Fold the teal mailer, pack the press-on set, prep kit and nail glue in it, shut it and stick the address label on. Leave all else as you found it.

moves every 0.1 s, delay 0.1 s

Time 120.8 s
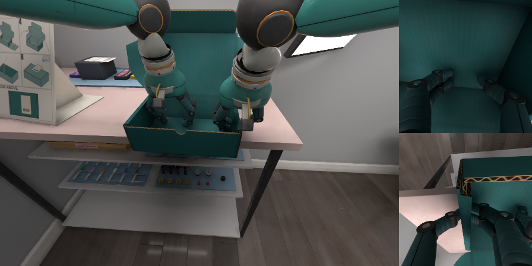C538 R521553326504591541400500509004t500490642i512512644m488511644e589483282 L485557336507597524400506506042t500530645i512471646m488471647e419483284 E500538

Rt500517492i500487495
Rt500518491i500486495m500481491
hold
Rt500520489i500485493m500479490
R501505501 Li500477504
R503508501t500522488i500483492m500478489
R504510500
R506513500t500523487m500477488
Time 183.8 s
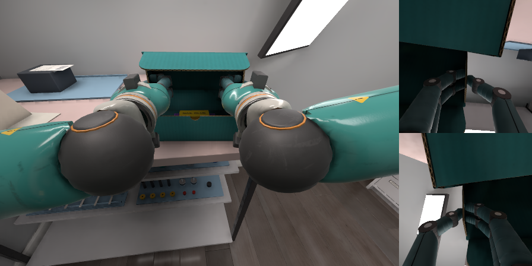C538 R522532332507508599401490508000t500490643i512505645m488505644e590504272 L473532331489508599401509488000t500508644i512494646m488494644e409525254 E500538

Ri500483491m500492497 L500506499502502502500
L501501501
Li500519489m500507497
Rt500512494i500487493m500494497
R500505499t500504498i500495498m500498499
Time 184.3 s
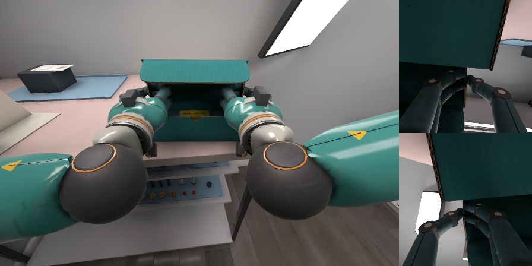C538 R522533331504503600400492505000t500490643i512505645m488505644e591506271 L473534330491503600401508491000t500508644i512494646m488494644e406526251 E500538

Rt500499500i500501500m500501500
R500505499t500498500i500502500m500502500
R500505497t500498500i500504500m500504500
R501505486t500497500i500505500m500505500
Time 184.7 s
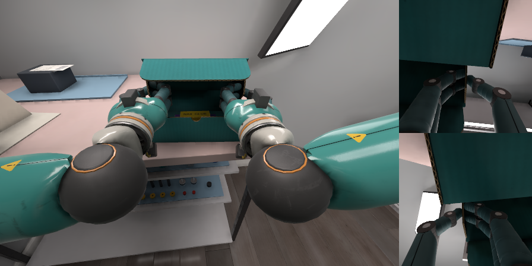C538 R522535330504503600400492505002t500487644i512506646m488507644e591506271 L473533330491503600401508491000t500508644i512494646m488494644e406526251 E500538

R504504475t500487501i500517501m500514502
R514501473t500477500i500522501m500521502
R525497477498501502500t500481500i500519501m500518502e522495490
R531492483491504508500t500492500m500512501e528488490
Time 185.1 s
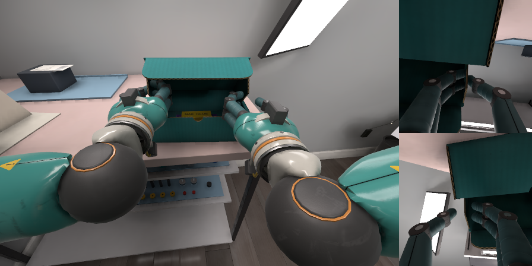C538 R527536321505504600400492505035t500470645i512523647m488522646e594508268 L473533330492503600401508491000t500508644i512494645m488493644e406526251 E500538

R531487490483507515500t500501501i500505500e530484489
R524482496477510521500e526481492
R517477499473511524500t500502500e520478497
R507472501472511525500m500501500
